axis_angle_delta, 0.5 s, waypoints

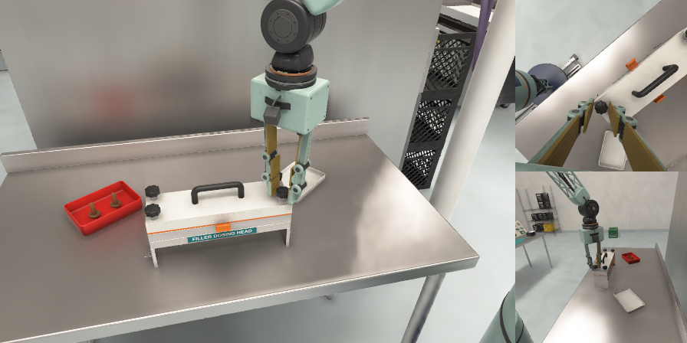R 468 -382 1014, 0 0 -100, 67 -74 0, 38. Base. Camera 674 234 1505, -19 -80 -57, -97 23 1

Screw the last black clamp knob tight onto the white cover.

position: 0.0 0.0 0.0; rotation: 0.00 0.00 1.00 46.3
base: 0.0 0.0 0.0
